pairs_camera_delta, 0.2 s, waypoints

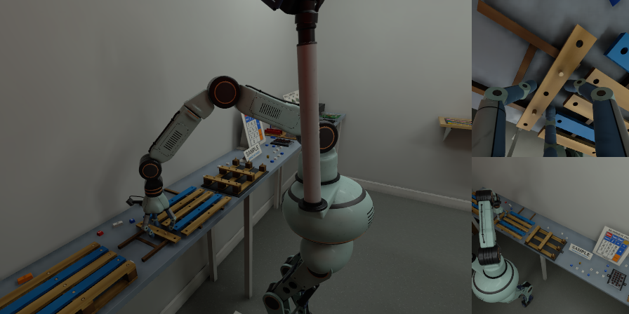R -284 266 1004, 1 93 36, 52 -31 80, 51, tips 0 -33 146, 29 17 146, -29 17 146. Base. Camera 1433, -2 -93 -37

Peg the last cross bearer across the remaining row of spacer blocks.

position x=+0 y=+0 z=+0 grip=-9 thumb thumb_x=+0 thumb_y=+4 thumb_z=+0 index index_x=-7 index_y=-4 index_z=+0 middle middle_x=+4 middle_y=-3 middle_z=+0 | base forward=+0 left=+0 turn_left=+0.0
